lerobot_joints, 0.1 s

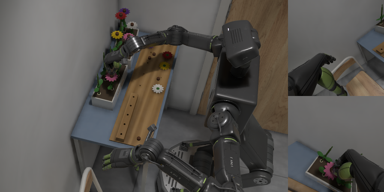R joints 69 23 -59 91 42 -86 56, 589 -68 966, 0 10 -99, 100 -1 0, 0, tips 15 40 125, 17 53 126, 6 44 74, -10 40 66, -22 39 60. L joints 54 104 -38 116 93 -66 19, 382 448 1071, 0 0 -100, -100 0 0, 96, tips 15 12 123, 21 -106 124, 4 -106 125, -13 -107 122, -28 -104 102. Torso joints 396. Base. Camera 221 992 2254, 11 -60 -80, -97 -25 5
{"right_j1.pos": 69.4, "right_j2.pos": 23.2, "right_j3.pos": -59.1, "right_j4.pos": 90.6, "right_j5.pos": 41.8, "right_j6.pos": -86.2, "right_j7.pos": 56.3, "right_grip.pos": 0, "right_thumb_x.pos": 15.0, "right_thumb_y.pos": 40.5, "right_thumb_z.pos": 124.6, "right_index_x.pos": 16.7, "right_index_y.pos": 53.4, "right_index_z.pos": 126.0, "right_middle_x.pos": 6.2, "right_middle_y.pos": 43.6, "right_middle_z.pos": 73.9, "right_ring_x.pos": -9.9, "right_ring_y.pos": 40.1, "right_ring_z.pos": 66.0, "right_little_x.pos": -21.6, "right_little_y.pos": 39.0, "right_little_z.pos": 59.9, "left_j1.pos": 54.2, "left_j2.pos": 103.7, "left_j3.pos": -37.9, "left_j4.pos": 116.3, "left_j5.pos": 93.5, "left_j6.pos": -66.4, "left_j7.pos": 19.1, "left_grip.pos": 100, "left_thumb_x.pos": 15.0, "left_thumb_y.pos": 12.0, "left_thumb_z.pos": 123.1, "left_index_x.pos": 21.1, "left_index_y.pos": -105.6, "left_index_z.pos": 124.2, "left_middle_x.pos": 4.0, "left_middle_y.pos": -106.2, "left_middle_z.pos": 125.3, "left_ring_x.pos": -12.5, "left_ring_y.pos": -106.9, "left_ring_z.pos": 121.5, "left_little_x.pos": -28.1, "left_little_y.pos": -104.4, "left_little_z.pos": 102.2, "t1.pos": 396.0, "forward.pos": 0.0, "left.pos": 0.0, "turn_left.pos": 0.0}

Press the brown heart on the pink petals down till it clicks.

{"right_j1.pos": 68.9, "right_j2.pos": 23.2, "right_j3.pos": -59.2, "right_j4.pos": 90.4, "right_j5.pos": 41.4, "right_j6.pos": -85.6, "right_j7.pos": 56.3, "right_grip.pos": 0, "right_thumb_x.pos": 18.0, "right_thumb_y.pos": 63.4, "right_thumb_z.pos": 114.0, "right_index_x.pos": 21.1, "right_index_y.pos": 29.9, "right_index_z.pos": 114.3, "right_middle_x.pos": 6.1, "right_middle_y.pos": 43.6, "right_middle_z.pos": 71.4, "right_ring_x.pos": -9.9, "right_ring_y.pos": 40.1, "right_ring_z.pos": 63.5, "right_little_x.pos": -20.6, "right_little_y.pos": 38.9, "right_little_z.pos": 57.4, "left_j1.pos": 54.2, "left_j2.pos": 103.7, "left_j3.pos": -37.9, "left_j4.pos": 116.3, "left_j5.pos": 93.4, "left_j6.pos": -66.4, "left_j7.pos": 19.1, "left_grip.pos": 100, "left_thumb_x.pos": 15.0, "left_thumb_y.pos": 12.0, "left_thumb_z.pos": 123.1, "left_index_x.pos": 21.1, "left_index_y.pos": -105.6, "left_index_z.pos": 124.2, "left_middle_x.pos": 4.0, "left_middle_y.pos": -106.2, "left_middle_z.pos": 125.3, "left_ring_x.pos": -12.6, "left_ring_y.pos": -106.9, "left_ring_z.pos": 121.5, "left_little_x.pos": -28.2, "left_little_y.pos": -104.3, "left_little_z.pos": 102.2, "t1.pos": 396.0, "forward.pos": -0.1, "left.pos": 0.0, "turn_left.pos": 0.0}
